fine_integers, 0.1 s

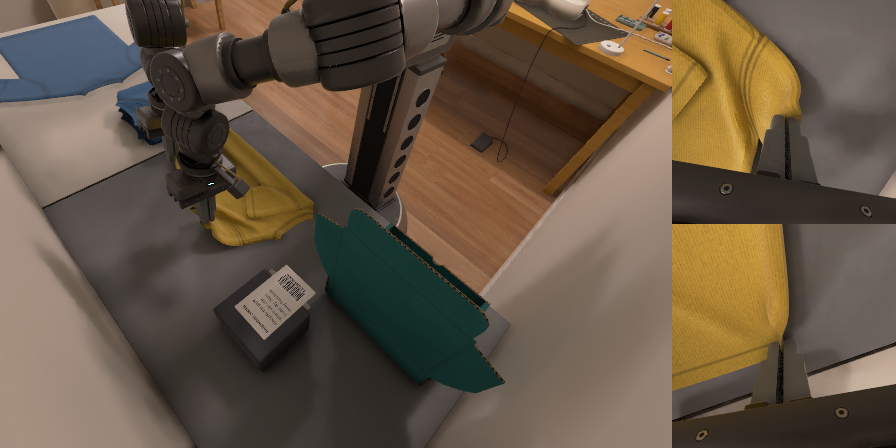R 595 -64 27, 22 1 -98, 97 7 22, 2. L 621 163 59, 15 1 -99, 99 8 15, 2. Base. Camera 718 593 625, -43 -38 -82, -77 64 10
59492,-6422,2718,20275,21845,2393,248,62062,16336,5875,20566,22304,1692,189,0,0,0

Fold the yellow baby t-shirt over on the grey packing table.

58914,-6395,3183,20018,21563,2932,0,60114,16239,6945,20360,22083,2085,0,-2,0,0
